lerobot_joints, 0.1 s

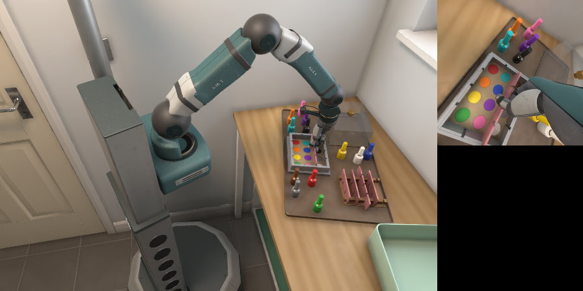R joints 17 43 96 36 -57, 546 -166 55, -39 -41 -83, 67 50 -56, 0, tips 46 54 114, 21 50 121, 5 40 64. Torso joints 668. Base. Camera -179 -677 908, 36 61 -71, 85 -52 -2
{"j1.pos": 16.6, "j2.pos": 43.1, "j3.pos": 95.7, "j4.pos": 35.6, "j5.pos": -56.5, "grip.pos": 0, "thumb_x.pos": 45.9, "thumb_y.pos": 54.1, "thumb_z.pos": 114.3, "index_x.pos": 20.7, "index_y.pos": 49.7, "index_z.pos": 121.2, "middle_x.pos": 5.4, "middle_y.pos": 40.1, "middle_z.pos": 64.1, "t1.pos": 667.8, "forward.pos": 0.0, "left.pos": 0.0, "turn_left.pos": 0.0}

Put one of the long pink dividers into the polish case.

{"j1.pos": 16.7, "j2.pos": 42.1, "j3.pos": 95.6, "j4.pos": 36.6, "j5.pos": -56.6, "grip.pos": 0, "thumb_x.pos": 49.2, "thumb_y.pos": 53.7, "thumb_z.pos": 113.9, "index_x.pos": 19.7, "index_y.pos": 47.7, "index_z.pos": 121.2, "middle_x.pos": 5.4, "middle_y.pos": 40.1, "middle_z.pos": 64.0, "t1.pos": 667.8, "forward.pos": 0.0, "left.pos": 0.0, "turn_left.pos": 0.0}
